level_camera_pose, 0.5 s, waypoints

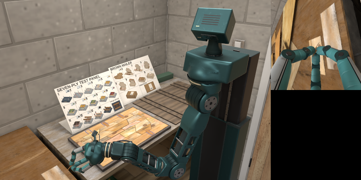R -273 692 730, -82 58 4, 56 81 -16, 3, tips 0 -11 152, 8 5 152, -8 5 152. Base. Camera 867, -1 44 90, 100 3 0
R432673433418558504556581484003t500500500i500500500m500500500 B500500500

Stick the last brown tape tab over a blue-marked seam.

R431673433418558504556581484002t500501499i499500500m501500500 B500500380
